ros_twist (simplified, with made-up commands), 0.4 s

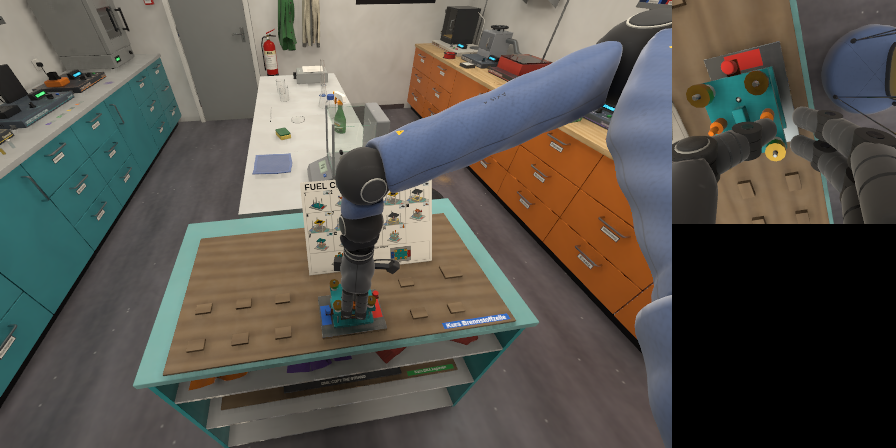R 518 -78 158, 2 0 -100, -98 19 -2, 14, tips 0 -19 176, 15 17 178, -15 18 178. Base. Head -4 42. Camera 140 -10 758, 74 -4 -67, -6 -100 0

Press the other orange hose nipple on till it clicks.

twist: {linear: {x: 0.000, y: 0.000, z: -0.015}, angular: {x: 0.00, y: 0.00, z: 0.00}}
gripper: {position: 0.014}
thumb: {thumb_x: 0.000, thumb_y: 0.000, thumb_z: 0.000}
index: {index_x: 0.000, index_y: 0.000, index_z: 0.000}
middle: {middle_x: 0.000, middle_y: 0.000, middle_z: 0.000}
cmd_vel: {linear: {x: 0.000, y: 0.000}, angular: {z: 0.000}}
head: {pan: 0.00, tilt: 0.00}
